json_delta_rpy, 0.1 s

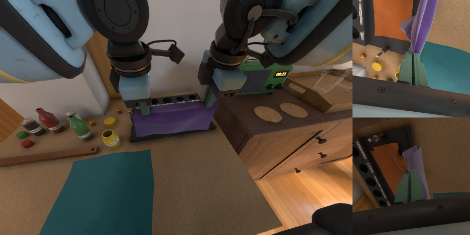R 507 -163 171, 22 0 -97, -97 -1 -22, 2. L 508 17 171, 22 1 -98, -98 1 -22, 2. Base. Head -11 43. Camera 250 -16 368, 72 -15 -68, -20 -98 0

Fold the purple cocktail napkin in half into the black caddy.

{"right": {"position": {"x": 13.2, "y": 0.6, "z": 0.1}, "rotation": {"roll": 0.1, "pitch": -1.5, "yaw": 0.0}, "grip": 0.05}, "left": {"position": {"x": 13.2, "y": 0.7, "z": 0.1}, "rotation": {"roll": 0.2, "pitch": -1.4, "yaw": 0.0}, "grip": 0.00}}
